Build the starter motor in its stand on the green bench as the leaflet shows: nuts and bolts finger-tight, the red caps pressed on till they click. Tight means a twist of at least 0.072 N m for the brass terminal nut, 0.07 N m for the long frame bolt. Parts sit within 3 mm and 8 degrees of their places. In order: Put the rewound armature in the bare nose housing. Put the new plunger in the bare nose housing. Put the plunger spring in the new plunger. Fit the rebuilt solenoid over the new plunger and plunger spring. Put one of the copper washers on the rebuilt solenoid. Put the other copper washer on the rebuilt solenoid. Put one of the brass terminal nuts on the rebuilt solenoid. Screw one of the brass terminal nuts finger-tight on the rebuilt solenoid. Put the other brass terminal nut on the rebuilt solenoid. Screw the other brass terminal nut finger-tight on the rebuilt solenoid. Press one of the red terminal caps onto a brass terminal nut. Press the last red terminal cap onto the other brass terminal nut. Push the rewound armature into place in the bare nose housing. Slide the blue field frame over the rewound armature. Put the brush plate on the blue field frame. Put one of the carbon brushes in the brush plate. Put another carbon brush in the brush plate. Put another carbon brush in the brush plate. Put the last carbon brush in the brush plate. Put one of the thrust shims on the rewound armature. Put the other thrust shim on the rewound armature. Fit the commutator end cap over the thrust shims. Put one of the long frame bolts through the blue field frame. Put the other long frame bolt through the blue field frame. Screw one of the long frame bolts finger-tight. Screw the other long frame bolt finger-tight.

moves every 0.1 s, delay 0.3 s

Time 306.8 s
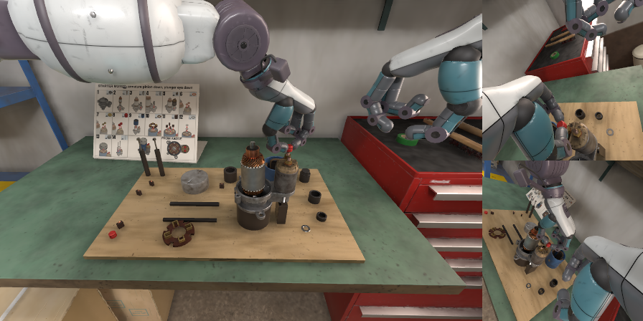C531 R558535326500600500449500586007t524539634i526578636m509554593e659503233 L523557353501600500417500445003t524459633i527428635m509444578e390499308

L500502500
L500502500
hold
hold
hold
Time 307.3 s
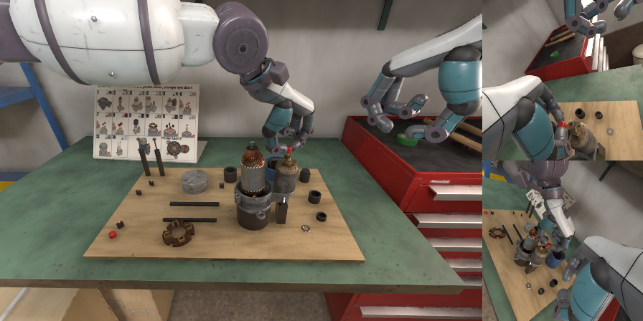C531 R558535326500600500449500586007t524539634i526578636m509554593e659503233 L523558353501600500417500445003t524459633i527428635m509444578e390500308

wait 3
L500503500
L500507500
L500509500
L500508500
hold
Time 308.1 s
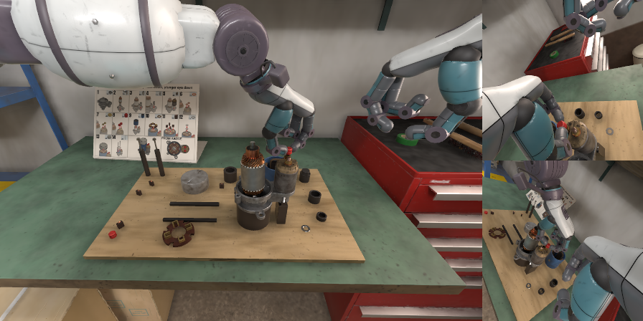C531 R558535326500600500449500586007t524539634i526578636m509554593e659503233 L523560354501600500417500445003t524459633i527428635m509444578e390500308

hold
hold
Lt501498500i500502500
Lt500499500i500500501
Lt500501500i500499500
hold
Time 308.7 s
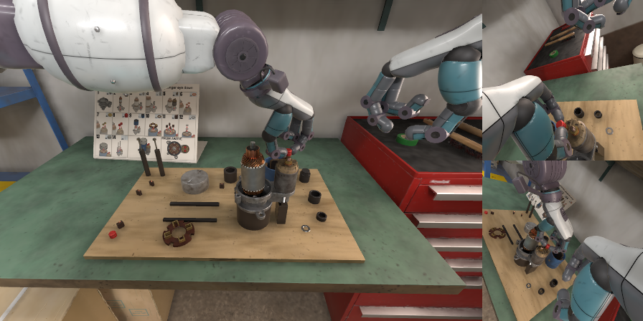C531 R558535326500600500449500586007t524539634i526578636m509554593e659503233 L523560354501600500417501445003t524459632i527428634m509444578e390501309

Lt500501500i500499499
Lt500501500i500499500
Lt500505501i499495500
hold
Lt501503500m500500501
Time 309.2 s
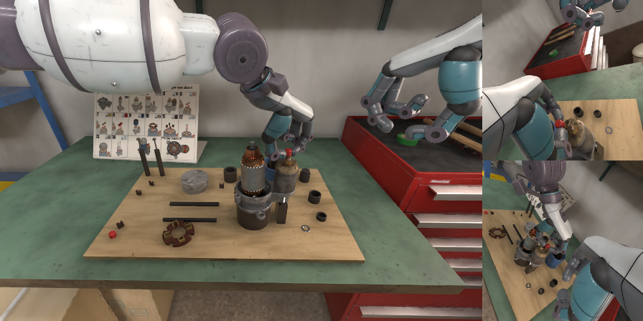C531 R558535326500600500449500586007t524539634i526578636m509554593e659503233 L523562353501600500417500445005t524461632i527426634m509444578e390501309

Lt500502500
L500495500
L500485500t500501500i500501500e502491497
L499473500t500499500i500499500m500501504e500486494
L497463499501502500500i500498501m500502508e498487493
L490461498501503500500t500498501m500502509e492492492
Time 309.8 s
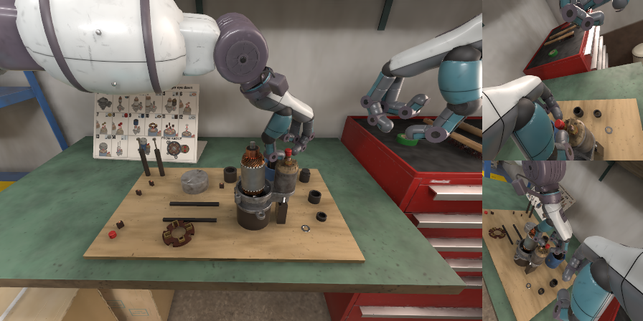C531 R558535326500600500449500586007t524539634i526578636m509554593e659503232 L523560353501600499417500445012t524465633i526422634m509444579e390500308

L481466497500505500500m500501508e484496489
L469477496499506500500m500500506e475503486
L458490494499507500500e466511483
L451501492500508500500e460520481
L447509491500509501500e457525479
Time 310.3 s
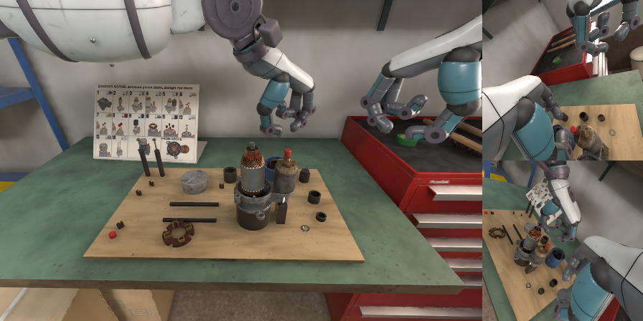C531 R558535327500600500449500586007t524539634i526578636m509554593e659504233 L518544353501600501414501449010t524464633i526420635m509446590e384497303

L447517491499510501500e459527478
L449521492499511501500e462528478
L449524492499511501500e464530477
L450525492499511501500e467531477
L450526492499511500500e470527475
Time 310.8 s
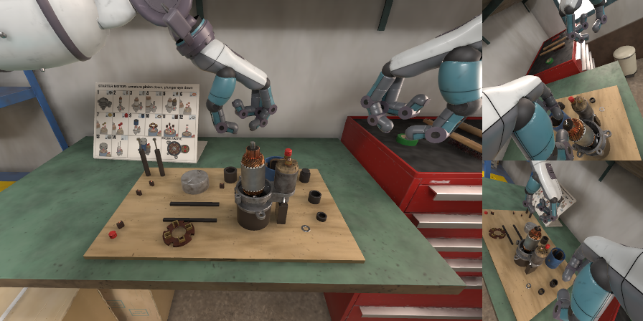C531 R559535326500600500449500586007t524539634i526578636m509554593e660503233 L493546349501600501407501463010t524463633i526420635m509446592e364508292

L450526492499511501500
L450525492499511501500
L450525491499512501500
L450525492499512501500e478521473
L450525492499511501500e481516473
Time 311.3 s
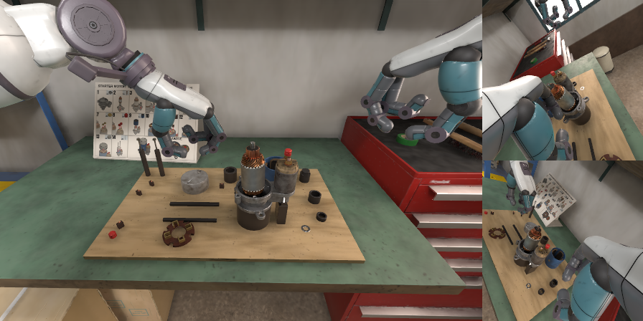C531 R559535326500600500449500586007t524539634i526578636m509554593e660504232 L468558345501600501402501482010t524463633i526420635m509446592e348523279

L451526492499510501500e482513472
L451528491499510501500
L453530492499510501500
L455534493499510501500
L461538494499509501500
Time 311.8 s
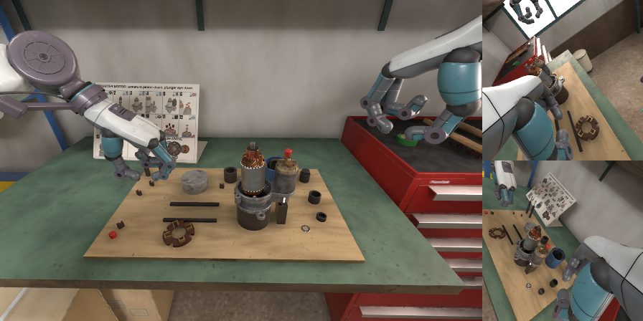C531 R559535326500600500449500586007t524539634i526578636m509554593e659503232 L443570341501600501400501501010t524463633i526420635m509446592e337532264

L467542495499508502500e493510486
L477543496499506502500
L488538498500504501500
L496527499
L499513500500501501500
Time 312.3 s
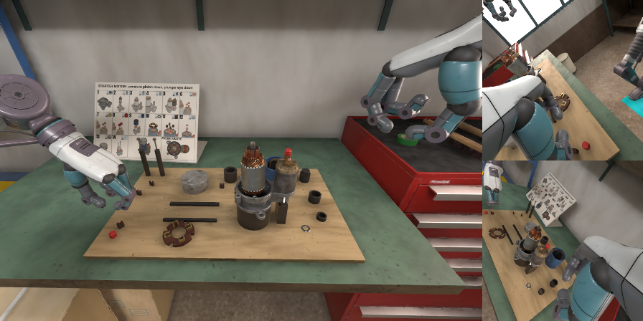C531 R559535326500600500449500586007t524539634i526578636m509554593e660503233 L423589338500600500401500517010t524463633i526420635m509446592e333539255

hold
hold
hold
hold
L500508499500500499500t500502500i499498500
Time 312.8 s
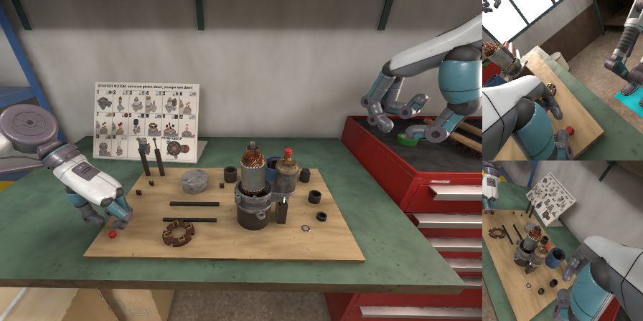C531 R558535326500600500449500586007t524539634i526578636m509554593e659503232 L421598337500600500402500520010t524463633i526420635m509446592e332541255

L500516498
L500519498t500502500
L500516499
L501512500
L500508500
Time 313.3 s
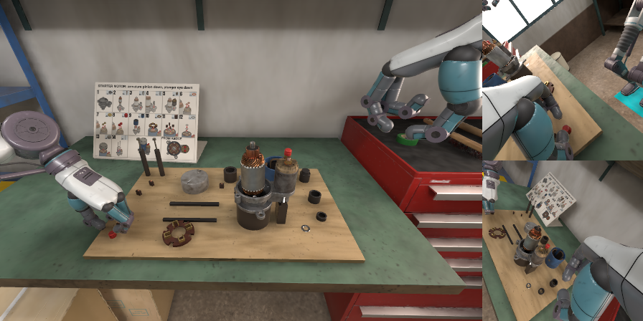C531 R558535326500600500449500586007t524539634i526578636m509554593e659503233 L421603337500600500402500520012t524465633i526418635m509446592e332542255

hold
hold
L500500500
hold
Lt500498500i500502500
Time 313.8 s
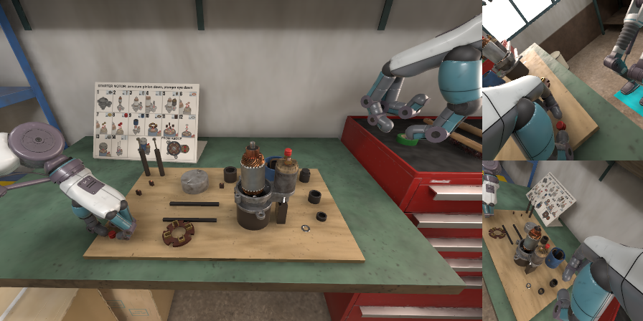C531 R558535326500600500449500586007t524539634i526578636m509554593e659503233 L421606337500600500402500520013t524465633i526418635m509446592e332543255

Lt500495500i501505500
hold
Li501505500
Li500505500
Lt500499500i500505500
Lt500498500i500505500
Lt500501499i500501499
